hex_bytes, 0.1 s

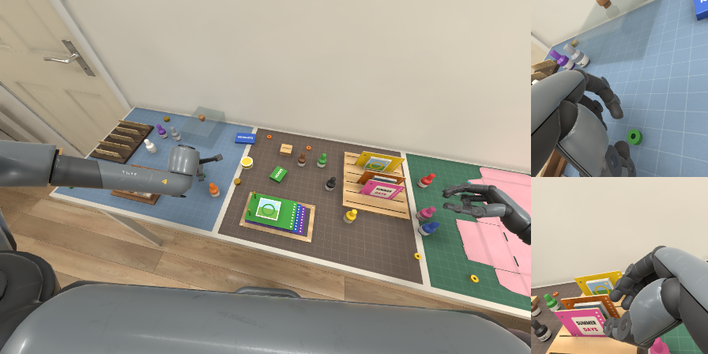R 498 480 250, -77 54 35, 35 -9 93, 21, tips 17 28 124, 25 66 125, 6 66 124, -13 40 67. L -245 608 433, 0 100 -1, 44 -1 -90, 15, tips 17 -24 108, 26 -68 109, 6 -44 75, -13 -40 66. Base. Head 4 56. Camera 640, 0 83 56, 100 0 0

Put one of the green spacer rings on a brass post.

800800800800800800C998008008008008008008008008008008008007FC7FD85A800800800D7D800800800800800800800800800800800800800800800800800
